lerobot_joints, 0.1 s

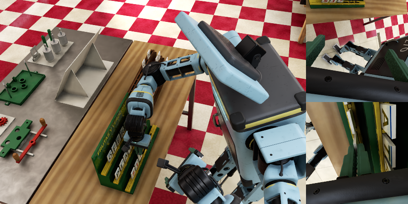R joints 79 25 -79 98 -113 93 8, 440 -83 90, -1 0 -100, 89 -46 -1, 4. L joints 94 76 -51 129 -50 75 -170, 320 211 414, 3 -70 -71, -74 -49 46, 110. Torso joints 488. Base. Camera 448 701 1253, -7 -68 -73, -99 16 -4
{"right_j1.pos": 78.6, "right_j2.pos": 24.7, "right_j3.pos": -79.3, "right_j4.pos": 98.3, "right_j5.pos": -113.0, "right_j6.pos": 92.5, "right_j7.pos": 8.4, "right_grip.pos": 4, "left_j1.pos": 94.4, "left_j2.pos": 75.8, "left_j3.pos": -51.1, "left_j4.pos": 128.7, "left_j5.pos": -50.2, "left_j6.pos": 75.4, "left_j7.pos": -169.6, "left_grip.pos": 100, "t1.pos": 487.7, "forward.pos": 0.0, "left.pos": 0.0, "turn_left.pos": 0.0}

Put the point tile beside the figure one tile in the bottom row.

{"right_j1.pos": 78.7, "right_j2.pos": 24.5, "right_j3.pos": -79.5, "right_j4.pos": 98.1, "right_j5.pos": -113.4, "right_j6.pos": 92.6, "right_j7.pos": 8.6, "right_grip.pos": 0, "left_j1.pos": 94.4, "left_j2.pos": 75.8, "left_j3.pos": -51.1, "left_j4.pos": 128.7, "left_j5.pos": -50.2, "left_j6.pos": 75.4, "left_j7.pos": -169.6, "left_grip.pos": 100, "t1.pos": 487.7, "forward.pos": -0.1, "left.pos": -0.1, "turn_left.pos": 0.0}
